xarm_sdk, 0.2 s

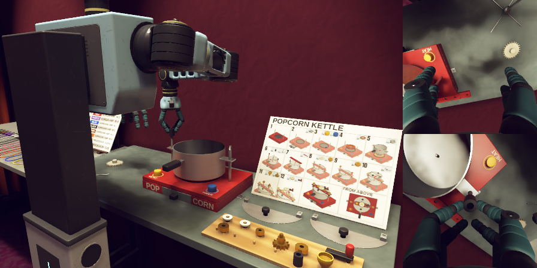R 422 86 1026, 0 0 -100, -70 71 0, 17, tips 18 -16 131, 19 17 131, -19 10 129, -19 -11 129. L 347 221 1051, 0 0 -100, 26 97 0, 112, tips 18 66 131, 19 -66 131, -19 -66 131, -19 66 131. Base. Camera -460 -686 1301, 79 56 -25, 57 -82 -1
right.set_servo_cartesian([421.8, 85.9, 1026.2, -180.0, -0.3, -135.2])
right.set_gripper_position(126)
right.move_thumb(18.5, -15.9, 130.9)
right.move_index(18.6, 16.8, 131.2)
right.move_middle(-18.6, 9.9, 129.3)
right.move_ring(-18.6, -11.3, 129.3)
left.set_servo_cartesian([346.6, 220.6, 1050.5, 179.9, -0.1, 164.9])
left.set_gripper_position(850)
left.move_thumb(18.4, 66.5, 131.0)
left.move_index(18.6, -65.8, 131.1)
left.move_middle(-18.6, -66.0, 130.9)
left.move_ring(-18.6, 65.7, 130.9)
base.move(0.0, 0.0, 0.0)

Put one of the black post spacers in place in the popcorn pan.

right.set_servo_cartesian([421.5, 85.6, 1018.6, -180.0, -0.3, -135.2])
right.set_gripper_position(14)
right.move_thumb(18.5, -11.4, 129.4)
right.move_index(18.6, 8.9, 128.4)
right.move_middle(-18.6, 9.6, 129.2)
right.move_ring(-18.6, -11.0, 129.3)
left.set_servo_cartesian([346.6, 220.5, 1050.5, 179.8, -0.1, 164.9])
left.move_thumb(18.4, 65.7, 131.6)
left.move_index(18.6, -66.0, 131.7)
left.move_middle(-18.6, -66.2, 131.5)
left.move_ring(-18.6, 65.6, 131.4)
base.move(-0.2, -0.1, 0.0)
